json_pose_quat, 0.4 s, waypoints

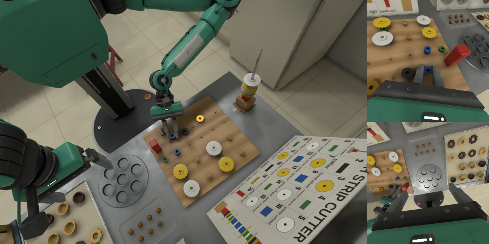R 603 -92 1047, 0 0 -100, 0 -100 0, 110. L 524 145 790, 66 -34 -67, -45 -89 0, 21. Camera 816 95 1457, -42 15 -90, 57 81 -13
{"right": {"position": [0.603, -0.092, 1.047], "rotation": [0.001, 1.000, 0.000, -0.001], "gripper": 0.110}, "left": {"position": [0.524, 0.145, 0.790], "rotation": [0.096, 0.889, -0.212, 0.395], "gripper": 0.021}}

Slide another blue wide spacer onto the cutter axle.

{"right": {"position": [0.603, -0.093, 1.047]}, "left": {"position": [0.524, 0.146, 0.806], "gripper": 0.000}}
